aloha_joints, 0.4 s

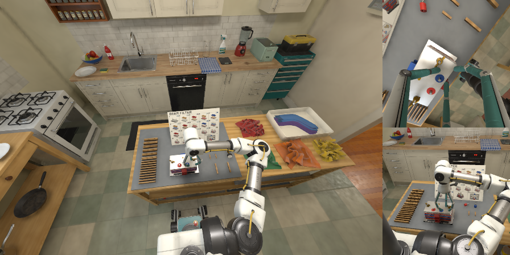R joints 92 36 -77 127 103 -101 -90, 428 -56 148, -9 -1 -100, -99 -4 9, 43, tips 0 -24 198, 25 15 199, -25 15 199. Torso joints 344. Base. Camera 87 -15 1002, 60 -7 -80, -11 -99 0
[1.609, 0.630, -1.348, 2.215, 1.792, -1.755, -1.573, 0.24, 0.000, -0.024, 0.198, 0.025, 0.015, 0.199, -0.025, 0.015, 0.199, 0.344, 0.000, 0.000, 0.000]

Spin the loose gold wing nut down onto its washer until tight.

[1.599, 0.643, -1.345, 2.176, 1.778, -1.773, -1.713, 0.27, 0.000, -0.032, 0.199, 0.025, 0.015, 0.199, -0.025, 0.015, 0.199, 0.344, 0.000, 0.000, 0.000]
